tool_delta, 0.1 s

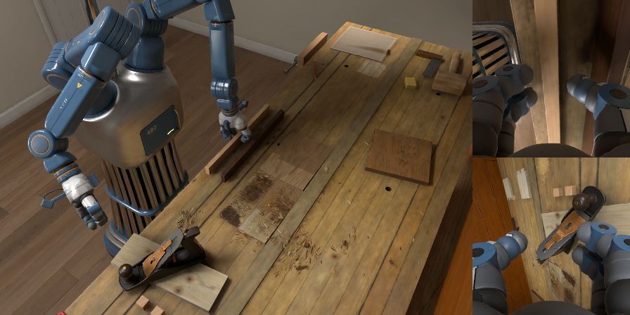R -375 793 571, 50 66 -57, -43 75 49, 48, tips 0 -36 116, 15 34 117, -15 34 117. L -32 973 1056, 16 99 2, 82 -12 -56, 32, tips 0 28 116, 15 -26 117, -15 -27 117. Camera 1013, -3 72 70, 100 4 0

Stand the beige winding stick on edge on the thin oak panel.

R500500500500500500501t500500499i500500500m500500500 L499499506500500500501t500500500i500499500m500500500
